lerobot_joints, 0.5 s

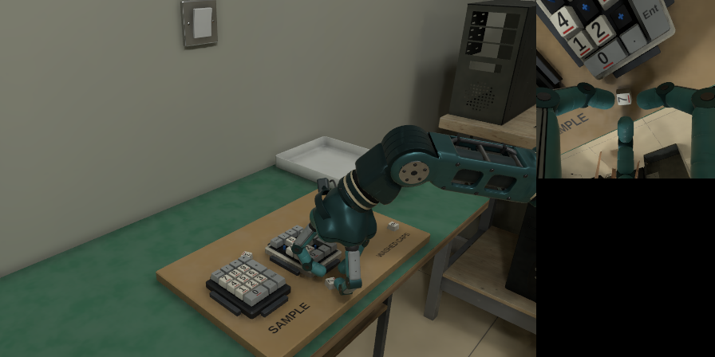R joints -19 -2 103 -16 -59 -160, 437 85 895, 7 -4 -100, -100 -2 -7, 27, tips 0 -22 137, 19 11 136, -19 11 136. Torso joints 814. Base. Camera 361 683 1350, 27 -86 -43, -95 -30 0
{"j1.pos": -18.8, "j2.pos": -2.3, "j3.pos": 102.8, "j4.pos": -16.1, "j5.pos": -59.4, "j6.pos": -159.9, "grip.pos": 19, "thumb_x.pos": 0.0, "thumb_y.pos": -21.9, "thumb_z.pos": 136.6, "index_x.pos": 19.2, "index_y.pos": 11.1, "index_z.pos": 136.2, "middle_x.pos": -19.0, "middle_y.pos": 11.0, "middle_z.pos": 136.3, "t1.pos": 814.2, "forward.pos": 0.0, "left.pos": 0.0, "turn_left.pos": 0.0}

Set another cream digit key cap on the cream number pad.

{"j1.pos": -18.8, "j2.pos": -2.4, "j3.pos": 100.5, "j4.pos": -16.6, "j5.pos": -57.0, "j6.pos": -159.0, "grip.pos": 18, "thumb_x.pos": 0.0, "thumb_y.pos": -21.0, "thumb_z.pos": 136.5, "index_x.pos": 19.1, "index_y.pos": 11.4, "index_z.pos": 136.1, "middle_x.pos": -19.0, "middle_y.pos": 11.2, "middle_z.pos": 136.2, "t1.pos": 814.2, "forward.pos": 0.0, "left.pos": 0.0, "turn_left.pos": 0.0}
